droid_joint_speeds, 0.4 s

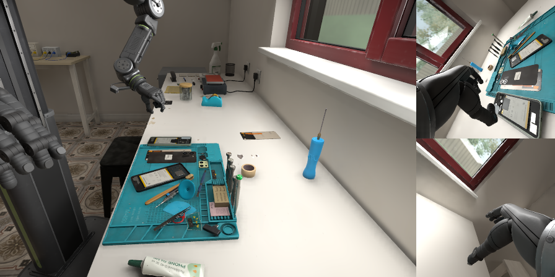R joints -29 24 22 119 27 -27 5, 429 -404 1050, 54 -8 -84, 83 -12 55, 81, tips 13 -10 103, 18 89 104, 3 90 105, -11 90 102, -24 88 86. L joints 37 54 -121 110 126 63 -69, 294 194 873, 36 2 -93, -84 43 -32, 32, tips 13 -9 92, 13 -70 92, 5 -36 62, -8 -33 55, -18 -32 49. Torso joints 929. Base. Camera 638 -551 1180, -18 87 -45, 98 21 2

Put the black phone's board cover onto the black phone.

[0.00, 0.00, 0.00, 0.00, 0.00, 0.00, 0.00, 0.00, 0.000, 0.000, 0.000, 0.000, 0.000, 0.000, 0.000, 0.000, 0.000, 0.000, 0.000, 0.000, 0.000, 0.000, 0.000, -0.69, 0.45, 0.49, -0.05, -0.20, 0.38, 0.10, 0.60, 0.000, 0.000, 0.000, 0.000, 0.000, 0.000, 0.000, 0.000, 0.000, 0.000, 0.000, 0.000, 0.000, 0.000, 0.000, 0.001, 0.000, 0.000, 0.000]
